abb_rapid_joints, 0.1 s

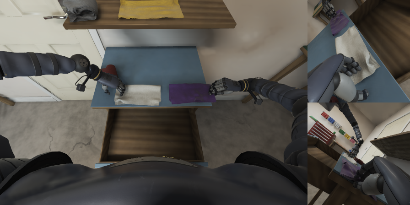R joints 58 52 -100 43 0 95 50, 473 -329 810, 0 71 -70, -1 70 71, 0, tips 15 42 125, 21 59 125, 4 55 127, -13 52 122, -28 51 109. L joints 95 52 -126 98 -58 39 113, 470 216 819, 1 10 -99, 0 99 10, 50, tips 15 -14 124, 21 -80 125, 4 -80 125, -12 -80 122, -27 -82 109. Torso joints 684. Base. Head 0 62. Camera 114 0 1376, 47 0 -88, 0 -100 0
T_ROB_R: MoveAbsJ [57.6,51.5,-100.2,42.7,0.1,94.8,49.5], vmax, fine, tool0;
T_ROB_R: g_MoveTo 0.0;
T_ROB_R: Set_thumb [15.0,41.7,124.7];
T_ROB_R: Set_index [20.8,58.7,125.1];
T_ROB_R: Set_middle [3.6,54.8,126.6];
T_ROB_R: Set_ring [-12.6,51.6,121.9];
T_ROB_R: Set_little [-27.9,51.5,109.4];
T_ROB_L: MoveAbsJ [94.6,51.6,-125.9,97.9,-57.5,39.2,112.6], vmax, fine, tool0;
T_ROB_L: g_MoveTo 50.5;
T_ROB_L: Set_thumb [15.1,-14.2,124.5];
T_ROB_L: Set_index [21.0,-79.7,125.5];
T_ROB_L: Set_middle [4.1,-79.6,125.5];
T_ROB_L: Set_ring [-12.2,-79.7,121.9];
T_ROB_L: Set_little [-27.2,-81.6,109.2];
Set_torso [684.1];
Set_base [0.0,0.0,0.0];
Set_head [-0.1,61.9];

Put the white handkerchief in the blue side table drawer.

T_ROB_R: MoveAbsJ [57.5,51.4,-100.3,42.5,0.1,94.7,49.7], vmax, fine, tool0;
T_ROB_R: Set_thumb [16.3,57.8,118.6];
T_ROB_R: Set_index [20.4,51.2,122.6];
T_ROB_R: Set_middle [4.2,47.5,123.5];
T_ROB_R: Set_ring [-12.3,50.2,121.4];
T_ROB_L: MoveAbsJ [93.5,54.6,-124.8,96.7,-56.0,41.2,108.2], vmax, fine, tool0;
T_ROB_L: g_MoveTo 50.1;
T_ROB_L: Set_thumb [14.8,-14.0,124.5];
T_ROB_L: Set_index [21.0,-79.1,125.5];
T_ROB_L: Set_middle [4.1,-79.6,125.6];
T_ROB_L: Set_ring [-12.2,-79.9,121.9];
T_ROB_L: Set_little [-27.2,-82.0,109.1];
Set_base [0.1,0.0,0.0];
